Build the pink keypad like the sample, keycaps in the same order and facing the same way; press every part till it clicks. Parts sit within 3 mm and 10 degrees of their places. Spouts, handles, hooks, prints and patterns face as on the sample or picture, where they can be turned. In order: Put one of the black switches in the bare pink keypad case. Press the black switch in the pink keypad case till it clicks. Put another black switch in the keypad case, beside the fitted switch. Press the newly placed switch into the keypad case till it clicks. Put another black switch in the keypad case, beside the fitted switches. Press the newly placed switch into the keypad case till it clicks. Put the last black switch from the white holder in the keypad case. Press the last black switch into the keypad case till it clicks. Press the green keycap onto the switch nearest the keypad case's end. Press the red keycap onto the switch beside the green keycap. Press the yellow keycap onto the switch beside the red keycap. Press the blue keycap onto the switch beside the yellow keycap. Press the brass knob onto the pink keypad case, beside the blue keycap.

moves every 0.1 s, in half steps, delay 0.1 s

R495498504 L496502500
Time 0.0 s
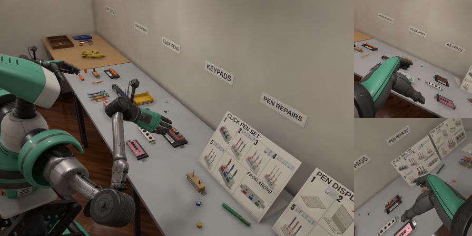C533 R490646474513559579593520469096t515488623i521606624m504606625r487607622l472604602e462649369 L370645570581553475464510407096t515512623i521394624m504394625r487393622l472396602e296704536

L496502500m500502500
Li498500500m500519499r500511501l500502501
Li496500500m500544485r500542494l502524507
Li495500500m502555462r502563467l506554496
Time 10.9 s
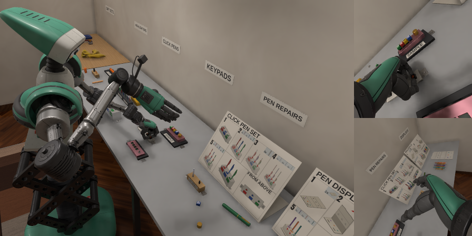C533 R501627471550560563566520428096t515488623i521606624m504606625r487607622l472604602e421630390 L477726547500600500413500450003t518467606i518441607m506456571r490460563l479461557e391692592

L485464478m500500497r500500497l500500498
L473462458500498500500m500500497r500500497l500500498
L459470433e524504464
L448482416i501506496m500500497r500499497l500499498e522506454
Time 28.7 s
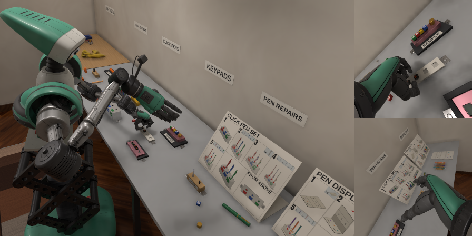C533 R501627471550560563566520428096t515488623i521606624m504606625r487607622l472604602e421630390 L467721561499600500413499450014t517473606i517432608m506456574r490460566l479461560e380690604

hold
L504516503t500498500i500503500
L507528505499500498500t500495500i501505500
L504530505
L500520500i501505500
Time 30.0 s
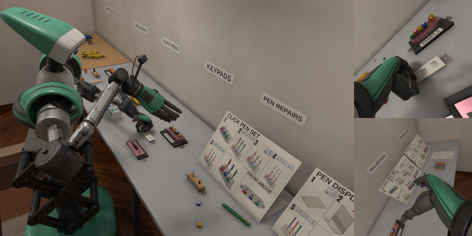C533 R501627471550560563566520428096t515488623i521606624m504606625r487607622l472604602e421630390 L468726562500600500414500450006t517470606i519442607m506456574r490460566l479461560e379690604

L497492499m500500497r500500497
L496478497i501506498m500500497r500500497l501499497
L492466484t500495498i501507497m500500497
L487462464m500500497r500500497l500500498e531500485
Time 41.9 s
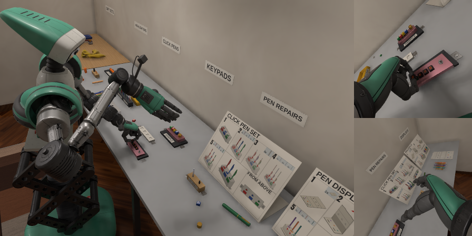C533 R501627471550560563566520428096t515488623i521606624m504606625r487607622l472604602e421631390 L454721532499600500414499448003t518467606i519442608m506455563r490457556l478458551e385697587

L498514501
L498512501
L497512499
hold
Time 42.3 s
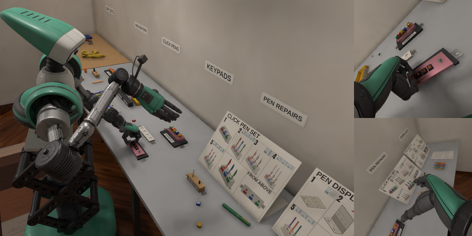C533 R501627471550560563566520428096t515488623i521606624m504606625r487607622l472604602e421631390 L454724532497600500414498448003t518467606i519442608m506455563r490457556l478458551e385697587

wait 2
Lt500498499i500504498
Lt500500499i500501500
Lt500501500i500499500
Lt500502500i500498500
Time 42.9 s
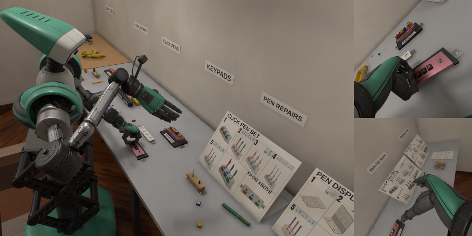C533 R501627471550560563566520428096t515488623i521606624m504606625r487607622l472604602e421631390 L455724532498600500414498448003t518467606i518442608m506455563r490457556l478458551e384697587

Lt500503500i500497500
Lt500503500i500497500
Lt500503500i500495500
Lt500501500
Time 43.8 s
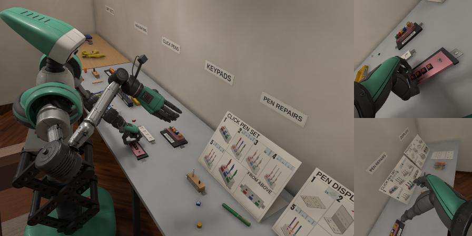C533 R501627471550559563566520428096t515488623i521606624m504606625r487607622l472604602e421631390 L454724532498600500414498448011t518471606i518436608m506455563r490457556l478458551e384698587

L497488499
L496484497500498496500m500501504r500501502l500501501
L499486498i500501499m500501506r500502506l501502506
L499492498m500500506r500501504l500501504
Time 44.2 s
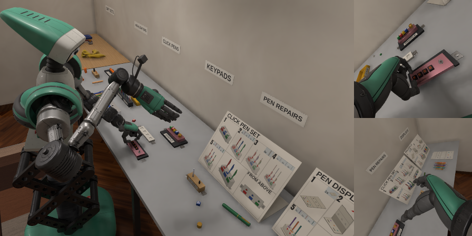C533 R501627471550560563566520428096t515488623i521606624m504606625r487607622l472604602e421631390 L454722532500600500415500447011t518471606i518435608m506456565r490458557l478459551e385697586

Lm500500506r500503504l500501503
Lm500500505r500502504l500500502
Lm500501504
Lm500500502
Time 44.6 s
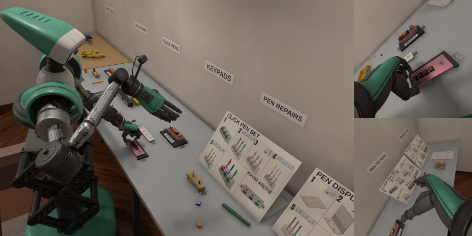C533 R501627471550560563566520428096t515488623i521606624m504606625r487607622l472604602e421631390 L455721532500600500415500447010t518471606i518435607m506456572r490461563l478460556e385697586

Lt500495500i501505500m500500502r500499503l501501503
Lr500499502
L498500501501500502500
Li500505500
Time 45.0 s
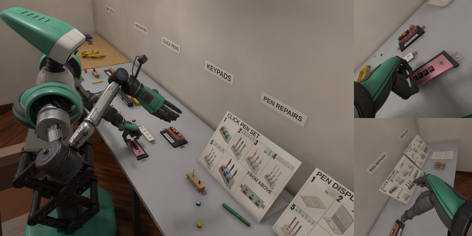C533 R501627471550560563566520428096t515488623i521606624m504606625r487607622l472604602e421631390 L455721532500600500415500447004t518467606i519440608m506456574r490460566l479461559e385697586

Lt500499500
L497502499t500498500
L497506499t500497500
L497510499t499500500
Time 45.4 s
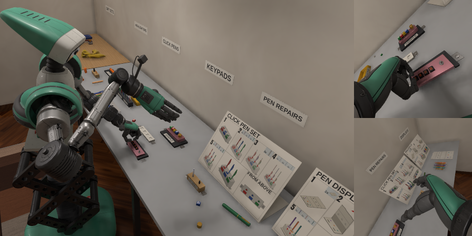C533 R501627471550560563566520428096t515488623i521606624m504606625r487607622l472604602e421631390 L455721532499600500415499447000t518465606i519443608m506456574r490460566l479461559e386697586

L496516500500498500500t500499499i501503499m500500499r500500499
L496518500502494499500t500499500i500501500m499500500r499500500e505498497
L497520499502488499500t500499499i500501499r499500500e506500495
L497524499500486500500t500497499i500502499m500500498r500500498l500499498
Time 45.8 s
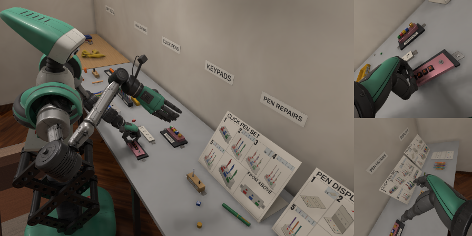C533 R501627471550559563566520428096t515488623i521606624m504606625r487607622l472604602e421631390 L455723532500600501417500445000t518463605i519446606m506456574r490460566l479461559e385698586

L497528499501488502500t501495498i501505498m500500497r500500497l501500497
L497530499501492502500t501494499l501500497
L497532499m500500497r500500497l501500497
Li500505500m500500497r500500497
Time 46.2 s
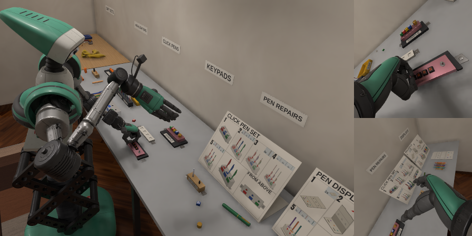C533 R500627471550559563566520428096t515488623i521606624m504606625r487607622l472604602e421631390 L455724532501600500421501438000t517462603i520446604m506456571r490460563l479461557e385698584

Lm500500497l500500498
Lm500500497r500500497l500500498
hold
L497522499502506504500t501497500i500503500m500500499r500500499
L497504499502518504500t499500500i500501500m500500502r500500502l500500501
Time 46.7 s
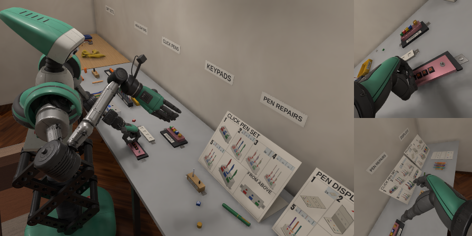C533 R500627471550559563566520428096t515488623i521606624m504606625r487607622l472604602e421631390 L455724532501600500421501438000t517462603i519446604m506456567r490460559l479461554e385698584

L497492499502520504500t500501500i500499500m500500502r500500502
L497488499501512502500t500502500i500498500
L497480499t500503500i500497500
L496474500t500509503i498490502m500500502r500500502l501500502
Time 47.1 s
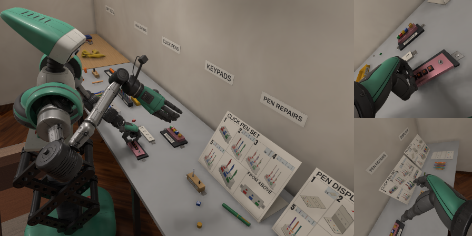C533 R501627471550560563566520428096t515488623i521606624m504606625r487607622l472604602e421631390 L455723532499600500415499447000t517463603i519445604m506456569r490460561l478461554e385697586

L499468507501498497500t500511504i498488503m500501503l501500504
L507468519499494494500i498490502m500501504r500500502
L514468538497490488500t500505501i499494501m500500502r500500502l500500502
L520470559495486480500m500500502r500500502l500500502e490486543
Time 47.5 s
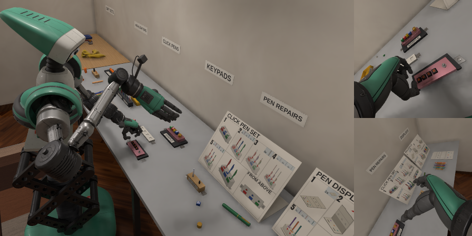C533 R501627471550559563566520428096t515488623i521606624m504606625r487607622l472604602e421631390 L455716534501600500416501445013t517474606i517433607m506457572r490460563l479461558e386697587

L524474571493484472500r500500502e478484555
L524480573495484467500
L524484573497484466500r500499501
L524486573499484465500
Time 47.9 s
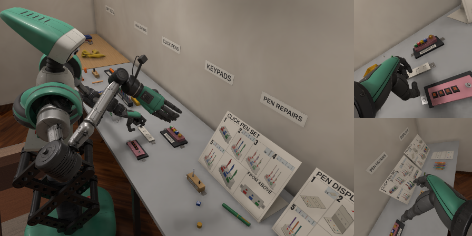C533 R501627471550560563566520428096t515488623i521606624m504606625r487607622l472604602e421631390 L461710547519598497424513437016t517475606i517431607m506457574r490460565l479461560e381694597

L528490575499482465500
L531492583499480467500
L535494590502478472500e483478533
L538498595504478480500m500499501e496478529
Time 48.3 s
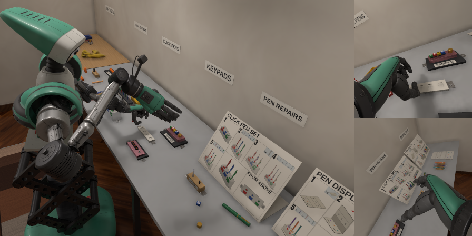C533 R501627471550559563566520428096t515488623i521606624m504606625r487607622l472604602e421631390 L468707563542591500437529428016t517475606i517431607m506457574r490460566l479461560e372691606

L543502597502478490500e511484517
L543510597501478502500e524490508
L545512596498478514500e540490500
L546514593496478524500e554488496
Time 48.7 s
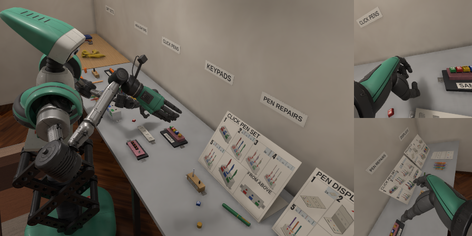C533 R501627471550560563566520428096t515488623i521606624m504606625r487607622l472604602e421631390 L477707584549587508452534419017t517475606i517431607m506456574r490460566l479461560e372687611

L542518586493480530500
L537522580492482533500
L536524574490484534500
L536526574490484534500
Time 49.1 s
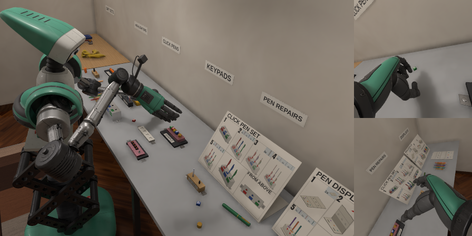C533 R501627471550560563566520428096t515488623i521606624m504606625r487607622l472604602e421631390 L485711602529595509458521411017t517475606i517431607m506456574r490460566l479461560e381685610

L535532572491484531500
L532538569491484527500
L524542557493486521500
L514540538495488513500
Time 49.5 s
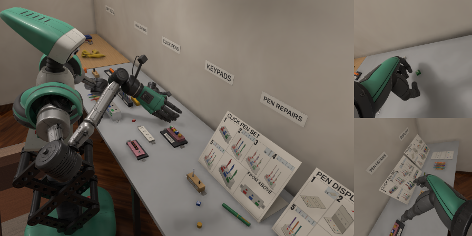C533 R501627471550560563566520428096t515488623i521606624m504606625r487607622l472604602e421631390 L492718617506600503466505406017t517475606i517431607m506456575r490460566l479461560e394681607

L504530518498492505500
hold
hold
L496502500500500500500
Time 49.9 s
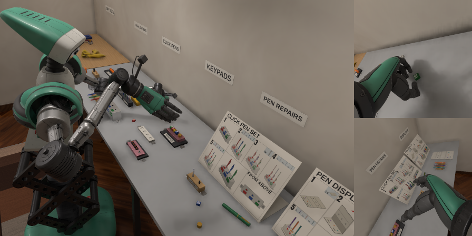C533 R501627471550560563566520428096t515488623i521606624m504606625r487607622l472604602e421631390 L494724622499600500471500404017t517475606i517431607m506456575r490460566l479461560e399679604

hold
hold
L502512504t501495500i501504501
L505522506
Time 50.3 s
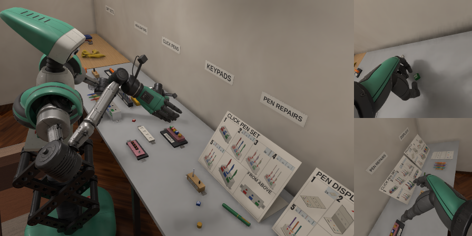C533 R501627471550560563566520428096t515488623i521606624m504606625r487607622l472604602e421631390 L494724622499600500471500404017t517475606i517431607m506456575r490460566l479461560e399679604

L503524505i500505500
L498518501t500498500i500505500
L496512500i500505500
Lt500499500i501505500
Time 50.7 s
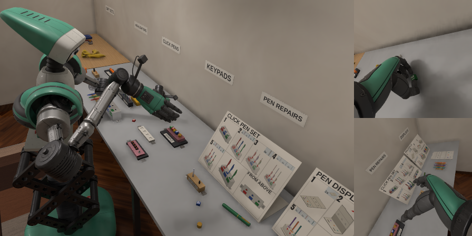C533 R501627471550560563566520428096t515488623i521606624m504606625r487607622l472604602e421631390 L495728623499600500471500404009t518470606i518436608m506456574r490460566l479461560e400680603

Lt500497500i501505500
Lt500497500i501505500
Lt500499500i500501500
Lt500498498i500503498m500500499l500500499
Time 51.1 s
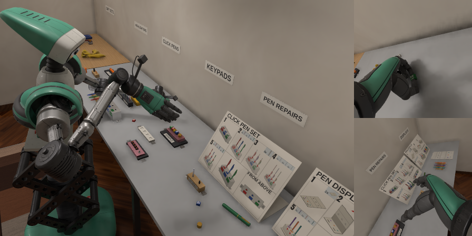C533 R501627471550560563566520428096t515488623i521606624m504606625r487607622l472604602e421631390 L495728623499600500471500404006t518469607i518440609m506456575r490460566l479461560e400680603

L496498497t501496497i501505496m500500497r500500497l500500497
L496484497t501494497i501506496l501500497
L495468494501502497500t500495497m500500497r500500497e512486503
L487450478502508495500m500500497r500500497l501499498
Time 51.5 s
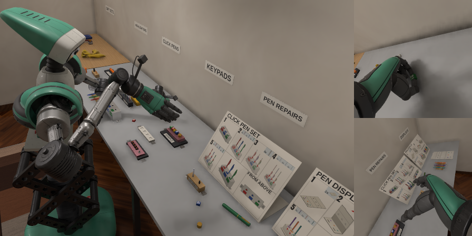C533 R501627471550560563566520428096t515488623i521606624m504606625r487607622l472604602e421631390 L495727623499600500471500404005t518468607i518440608m506456572r490460564l479461557e400680603

L475440454504514489500m500500497l500500498
L463442429506518484500m500500497r500500497l500500498
L452450412506520481500m500500497r500500497l500500498
L447460401507522479500
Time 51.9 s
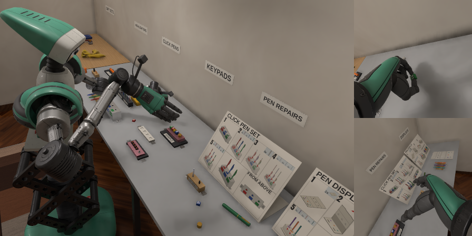C533 R501627471550560563566520428096t515488623i521606624m504606625r487607622l472604602e421631390 L492716615507600503464505407005t518468607i518440608m506456569r490460561l479460555e393681607

L447468397507522479500m500500497r500499497l500499498
L448476394505522482500e472514498
L448482394504522485500m500500497l500499498e482512495
L449488396502522490500m500499498r499499499
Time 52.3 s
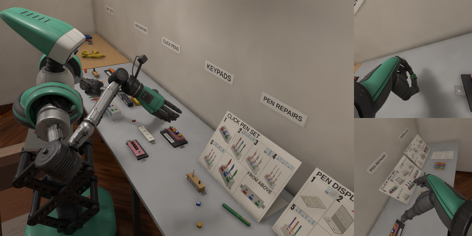C533 R501627471550560563566520428096t515488623i521606624m504606625r487607622l472604602e421630390 L483708594522597506451516414005t518468607i518440608m506456565r491459557l479459552e383685609

L449494396500522496500
L451496395497522504500
L451500395497522508500r500498499l500499499
L453506394498522514500e529516464
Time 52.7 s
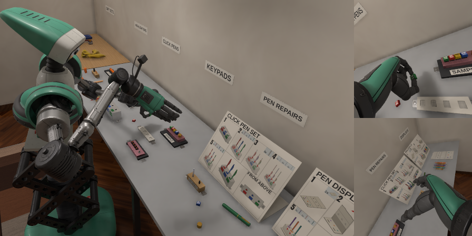C533 R501627471550560563566520428096t515488623i521606624m504606625r487607622l472604602e421631390 L473706573526596503439519423006t518468607i518440608m506455563r490458556l478459551e380688606

L453510394498522519500e537514457
L455516395500522522500
L456522397501522524500
L457528403502522523500
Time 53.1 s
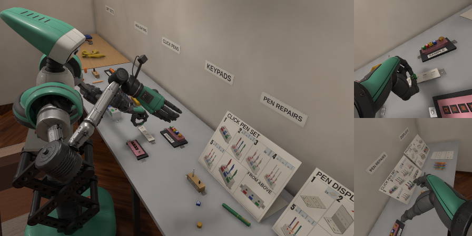C533 R501627471550560563566520428096t515488623i521606624m504606625r487607622l472604602e421631390 L463708551515599499426510433006t518468607i518440608m506455563r490457556l478458550e386692598

L462534414504520518500
L472538438503516512500
L482536462502510508500
L490524485500506504500
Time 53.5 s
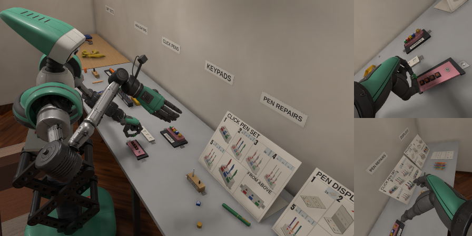C533 R501627471550560563566520428096t515488623i521606624m504606625r487607622l472604602e421631390 L456715533501600500417501444006t518468607i518440608m506455563r490457556l478458550e389695587

hold
hold
L497500499
L497502499
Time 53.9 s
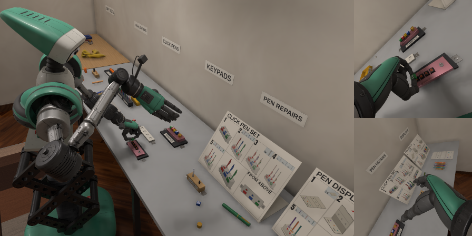C533 R501627471550560563566520428096t515488623i521606624m504606625r487607622l472604602e421631390 L455718531499600500415500447006t518468607i518440608m506455563r490457556l478458550e389696586

L496510502498502501500e504494509
L497520504497504504500
L498520505
L497516504
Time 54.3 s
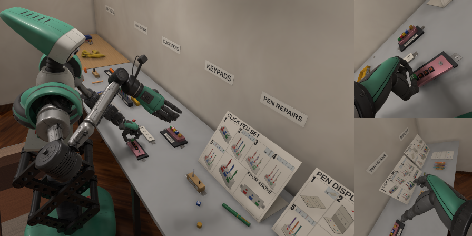C533 R501627471550560563566520428096t515488623i521606624m504606625r487607622l472604602e421631390 L455720532498600499415498448006t518468607i518440608m506455563r490457556l478458550e388695588

L497512499
L496510497
hold
hold
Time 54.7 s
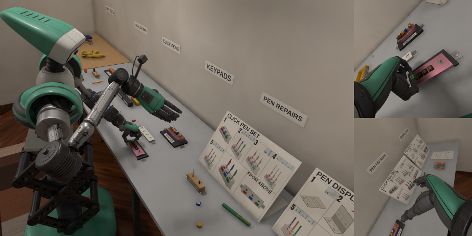C533 R501627471550560563566520428096t515488623i521606624m504606625r487607622l472604602e421631390 L454722532498600499415498448006t518468607i518440608m506455563r490457556l478458550e387696588

hold
L497506499497496504500t499490495i502512493m500500501r500501501l501501501
L498510501495490509500t500483490i504519488
L498516501493492512500t501479487i505522485
L498520501493496512500t502478487i505523485m500500499
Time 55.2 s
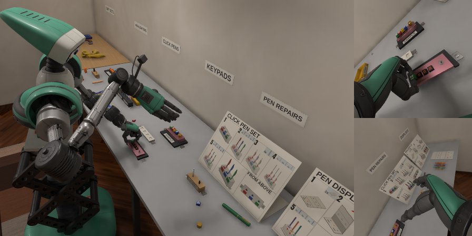C533 R501627471550559563566520428096t515488623i521606624m504606625r487607622l472604602e421631390 L454722532494600496417493445006t517468607i518440608m506455564r490458557l479459551e387696587

L498524501494500510500r500499499l500499500
L497526499495500509500t502478486i505522486
hold
hold
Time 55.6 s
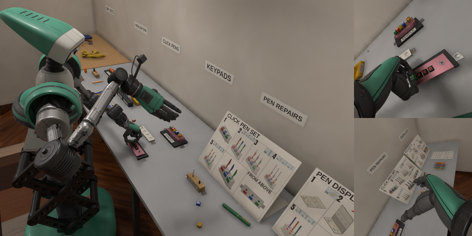C533 R500627471550559563566520428096t515488623i521606624m504606625r487607622l472604602e421631390 L455723532489599491418486444006t517468607i518440607m506455563r490457556l478458551e387696586

hold
hold
L495510498507500492500t502482490i503517491
L495498498514500482500t501494497i501507498
L496494497513500485500t500501500i499500500
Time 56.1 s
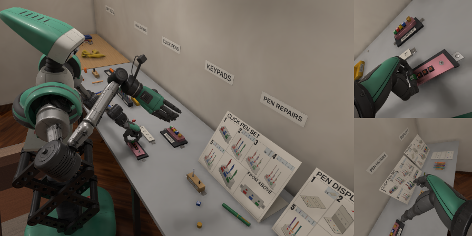C533 R500627471550559563566520428096t515488623i521606624m504606625r487607622l472604602e421631390 L454723532491599493418488444006t517468607i519440607m506455563r490457556l478458551e387696586

L496492497t499502500i499499499
L497482499t500503500i500498499
L496474502500502500500t500503500i500497500
L497474508499512498500t500506500i499492500m500501505r500502503l501502502
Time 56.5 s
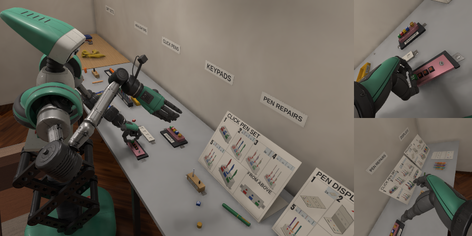C533 R501627471550559563566520428096t515488623i521606624m504606625r487607622l472604602e421631390 L454721532497600499417497444008t517470607i518439607m506455563r490457556l478458551e388696586

L496482515499524498500m500500506r500501503l500501502
L496488529501540497500i499495501m500500506r500502507l501502505e490474565
L493490539501552497500m500500506r500500504l500501504e476464587
L492490548500558496500i500499501m500501505r500501503e462454599
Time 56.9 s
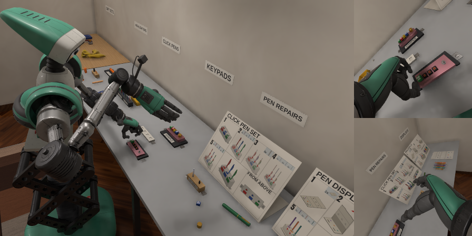C533 R501627471550559563566520428096t515488623i521606624m504606625r487607622l472604602e421631390 L454716535498600499409498458017t517476607i517432607m506455568r490458560l478460554e387694593

L491494549499560494500m500501504r500500502l500500502
L492496551501562493500
L489500550502562495500r500500502l500500502
L492500551502562495500
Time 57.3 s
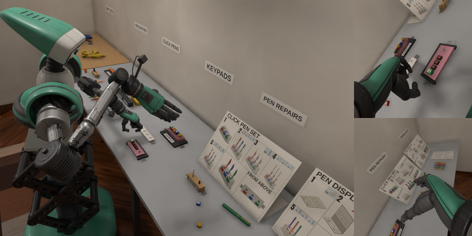C533 R501627471550559563566520428096t515488623i521606624m504606625r487607622l472604602e421630390 L453714545502600500400502500017t517476607i517431608m506457574r490459564l479460557e377683613

L492502551502562495500r500501502
L492502553503562496500l501500501
L492504553504562498500
L492506553504562498500
